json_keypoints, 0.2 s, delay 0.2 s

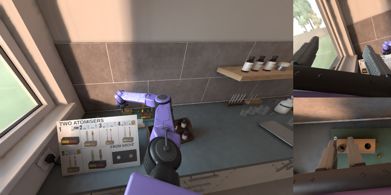R 470 -713 83, 24 -41 -88, -86 -51 0, 25. L 344 143 593, 53 -82 22, -66 -56 -50, 94. Base. Head -75 33. Camera 74 -87 648, 22 -81 -54, -96 -26 0
{"right": {"points": [440.8, -664.3, 188.7, 488.9, -701.8, 83.0, 450.2, -724.5, 83.0]}, "left": {"points": [281.2, 241.4, 565.8, 306.7, 111.0, 564.1, 381.8, 174.8, 621.5]}, "base": [0.0, 0.0, 0.000], "head": [-1.304, 0.572]}

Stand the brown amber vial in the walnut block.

{"right": {"points": [441.5, -665.3, 186.2, 489.9, -702.9, 80.7, 451.2, -725.7, 80.6]}, "left": {"points": [280.9, 241.7, 565.9, 306.4, 111.3, 564.3, 381.6, 175.2, 621.4]}, "base": [-0.1, 0.0, 0.000]}
